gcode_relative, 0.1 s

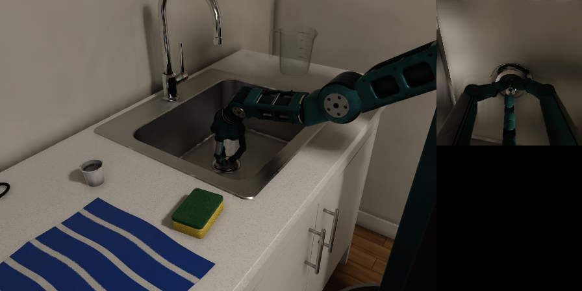R 35 -611 765, -1 -11 -99, 41 91 -10, 17, tips 0 -14 152, 16 9 152, -16 9 152. Camera 796 -51 1420, -66 -51 -54, -59 80 -3

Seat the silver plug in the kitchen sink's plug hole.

G91 G1 X0.1 Y-0.4 Z1.3 A0.0 B0.0 C0.0 S19.4
M100 (middle) -0.9 0.7 0.3
